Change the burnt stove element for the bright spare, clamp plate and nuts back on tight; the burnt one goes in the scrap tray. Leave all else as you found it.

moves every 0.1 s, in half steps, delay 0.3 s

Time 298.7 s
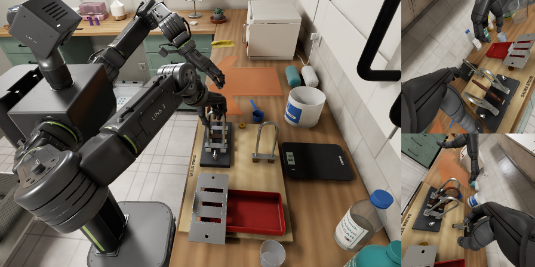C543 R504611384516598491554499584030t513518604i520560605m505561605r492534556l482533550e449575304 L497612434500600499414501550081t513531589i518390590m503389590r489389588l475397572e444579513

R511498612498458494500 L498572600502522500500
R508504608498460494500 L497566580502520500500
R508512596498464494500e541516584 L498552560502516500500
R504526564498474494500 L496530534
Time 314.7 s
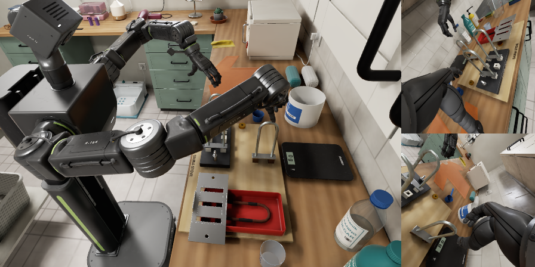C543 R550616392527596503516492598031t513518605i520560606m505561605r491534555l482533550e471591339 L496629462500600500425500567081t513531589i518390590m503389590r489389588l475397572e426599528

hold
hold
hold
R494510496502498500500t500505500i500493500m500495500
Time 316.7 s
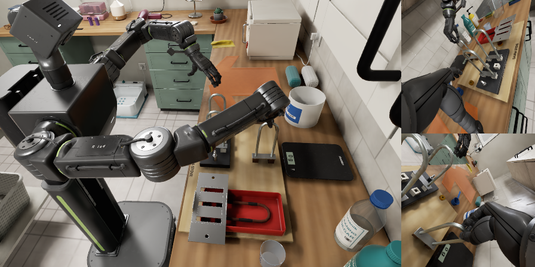C543 R550627394526596506510491599004t513529605i521545606m505546606r491534554l482533549e472597336 L496629462500600500425500567081t513531589i518390590m503389590r489389588l475397572e426599528

R496496498
R496482498r500500498l500500498
R496464498
R496446498
R496438498
R496440498
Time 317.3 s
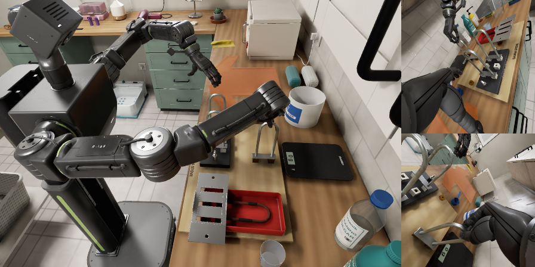C543 R550626394526596506510491599004t513529605i520544606m506546605r492533550l482533546e472596337 L496629462500600500425500567081t513531589i518390590m503389590r489389588l475397572e426599528

R496448498
R496466498
R496482498
hold
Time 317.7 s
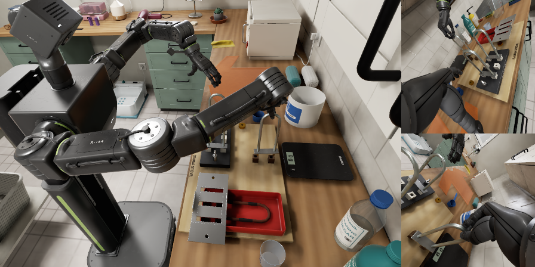C543 R550616394526596506510491599003t512529605i520544606m506546605r492533550l482533545e471591341 L496629462500600500425500567081t513531589i518390590m503389590r489389588l475397572e426599528

hold
hold
R481498513500502498500e497490484
R464496534500504498500
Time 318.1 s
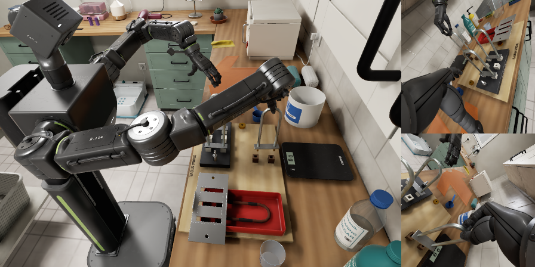C543 R550613394526596506510491599003t512529605i520544606m506546605r492533550l482533545e471590342 L496629462500600500425500567081t513531589i518390590m503389590r489389588l475397572e426599528

R439496558502506498500
R422498573504508500500
R408498579504508500500t502509497r500501499l500501499
R400498578502508500500e483464477
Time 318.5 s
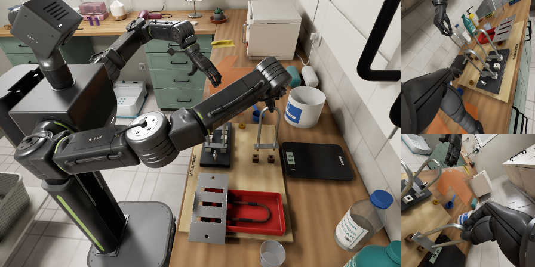C543 R547613397527596505512492599003t512529605i520544606m506546605r492533550l482533545e470588337 L496629462500600500425500567081t513531589i518390590m503389590r489389588l475397572e426599528

R394500566e479458477
R389500549e477456475
R394502532e476462473
R403504520502500502500i499495498r500501499l500501500e479468475
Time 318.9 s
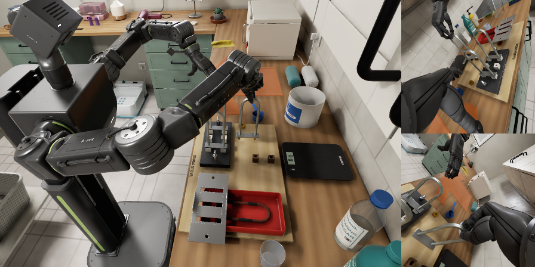C543 R531613411528596504517490598004t513529605i520544606m506546605r492534549l482534544e467582332 L496629462500600500425500567081t513531589i518390590m503389590r489389588l475397572e426599528

R423510513e483478481
R440512506e487484487
R464508502
hold
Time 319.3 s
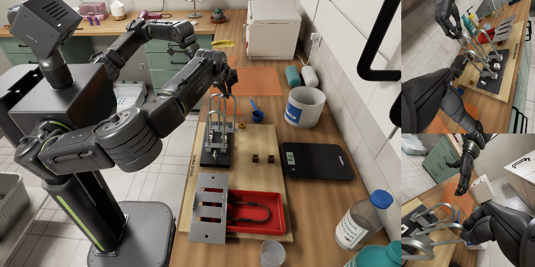C543 R514614418528596505518490598003t513529605i520544606m506546605r492535548l482535544e463575327 L496629462500600500425500567081t513531589i518390590m503389590r489389588l475397572e426599528

hold
R496498498
hold
hold
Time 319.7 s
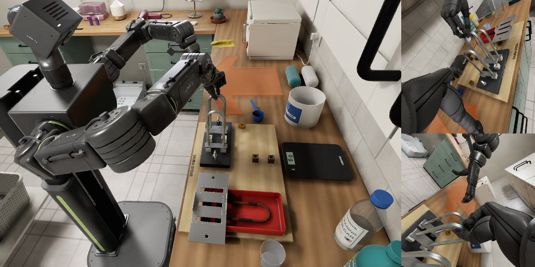C543 R508616418528596505518490598003t513529605i520544606m506546605r492535548l482535544e462574326 L496629462500600500425500567081t513531589i518390590m503389590r489389588l475397572e426599528

R498498498
R500502498502498496500
R500506498502498494500
R500510496502498494500
